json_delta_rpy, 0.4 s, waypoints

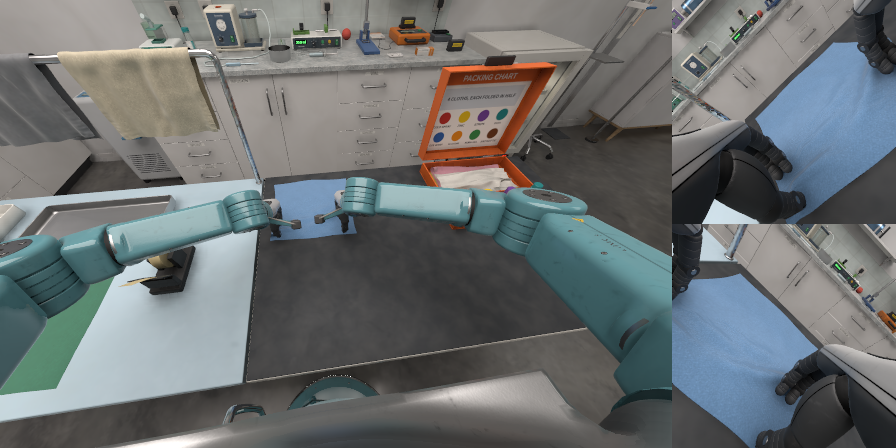R 558 -86 15, 0 0 -100, 100 0 0, 43, tips 15 17 125, 21 75 126, 4 75 125. L 551 100 15, 0 0 -100, -100 0 0, 27, tips 17 -33 125, 20 -74 125, 5 -75 125. Base. Head -8 52. Camera 153 -11 523, 61 -9 -79, -14 -99 0

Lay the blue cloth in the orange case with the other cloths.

{"right": {"position": {"x": -0.3, "y": -0.1, "z": -7.4}, "rotation": {"roll": -0.1, "pitch": 0.3, "yaw": 0.1}, "grip": 0.27, "thumb": {"thumb_x": 2.0, "thumb_y": 16.2, "thumb_z": 0.0}, "index": {"index_x": 0.4, "index_y": 0.8, "index_z": 0.0}, "middle": {"middle_x": 0.1, "middle_y": 1.8, "middle_z": 0.7}}, "left": {"position": {"x": 0.2, "y": 1.1, "z": -6.6}, "rotation": {"roll": 0.2, "pitch": 0.1, "yaw": 0.0}, "grip": 0.29, "thumb": {"thumb_x": 0.1, "thumb_y": 0.4, "thumb_z": 0.3}, "index": {"index_x": 0.0, "index_y": -0.2, "index_z": 0.0}, "middle": {"middle_x": 0.0, "middle_y": -0.8, "middle_z": 0.3}}}
